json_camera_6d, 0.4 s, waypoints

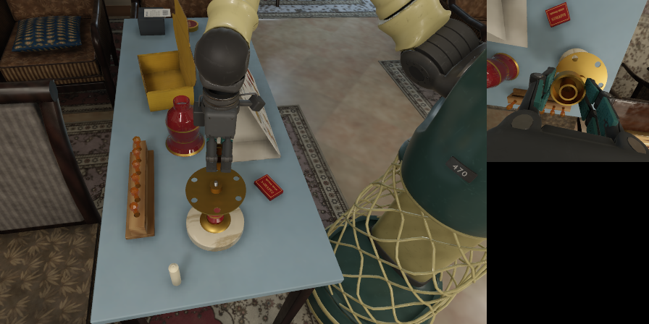R -52 -17 674, -9 64 76, 5 77 -64, 53. Base. Camera 747, 7 -65 -76
{"arm": {"position": [-0.052, -0.017, 0.674], "rotation": [0.995, 0.012, 0.100, 0.055, 0.769, -0.637], "gripper": 0.053}, "base": [0.000, 0.000, 0.000]}

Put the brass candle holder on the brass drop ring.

{"arm": {"position": [-0.042, -0.003, 0.671], "rotation": [0.975, -0.112, 0.192, 0.209, 0.758, -0.617], "gripper": 0.043}, "base": [0.000, 0.000, 0.000]}
